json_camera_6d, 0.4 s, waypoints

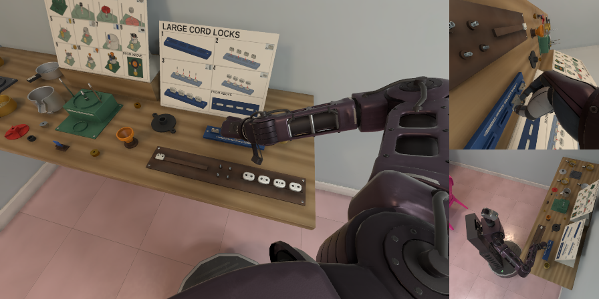R 29 -51 642, 14 1 99, -97 -19 14, 6, tips 13 25 104, 13 51 105, 6 37 56, -8 35 50, -18 34 45. Base. Head -22 54. Camera 550, 0 -58 -81
{"arm": {"position": [0.029, -0.051, 0.642], "rotation": [-0.192, 0.981, 0.016, -0.971, -0.193, 0.140], "gripper": 0.006, "thumb": [0.013, 0.025, 0.104], "index": [0.013, 0.051, 0.105], "middle": [0.006, 0.037, 0.056], "ring": [-0.008, 0.035, 0.050], "little": [-0.018, 0.034, 0.045]}, "base": [0.000, 0.000, 0.000], "head": [-0.389, 0.951]}

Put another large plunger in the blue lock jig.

{"arm": {"position": [0.052, -0.049, 0.659], "rotation": [-0.151, 0.957, 0.246, -0.971, -0.190, 0.144], "gripper": 0.000, "thumb": [0.013, 0.029, 0.103], "index": [0.014, 0.047, 0.104], "middle": [0.006, 0.037, 0.056], "ring": [-0.008, 0.035, 0.051], "little": [-0.018, 0.034, 0.045]}, "base": [0.000, 0.000, 0.000], "head": [-0.388, 0.951]}
